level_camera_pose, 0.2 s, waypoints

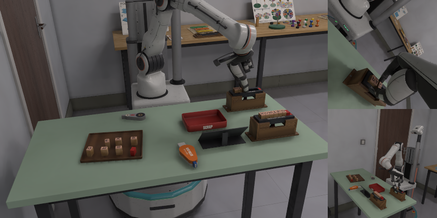R 316 508 1206, 36 93 5, -15 0 99, 10, tips 22 43 177, 22 84 178, 9 64 89, -14 61 80, -31 59 72. Camera 610, -2 45 89, 100 5 0
R579627552536593505485500599010t500500500i500500500m500500500r500500500l500500500

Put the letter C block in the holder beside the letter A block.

R579627552536593505485500599012t500498500i500501500l501500500
